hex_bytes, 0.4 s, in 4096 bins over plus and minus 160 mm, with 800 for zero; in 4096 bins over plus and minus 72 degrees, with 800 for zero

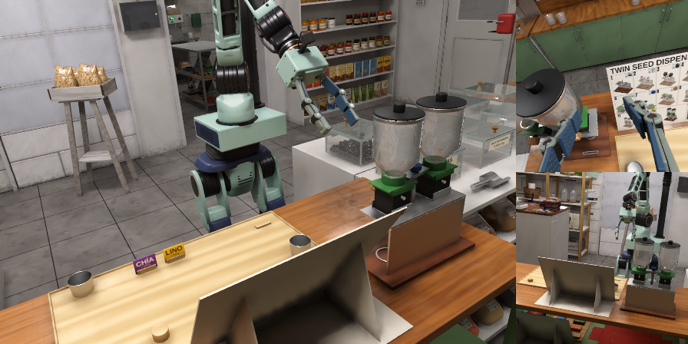R 152 263 839, 42 69 -59, -81 -1 -59, 74. Base. Camera 647, -3 41 91, 100 8 0

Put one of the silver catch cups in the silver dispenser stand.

6BB8748777D4855821763800800800
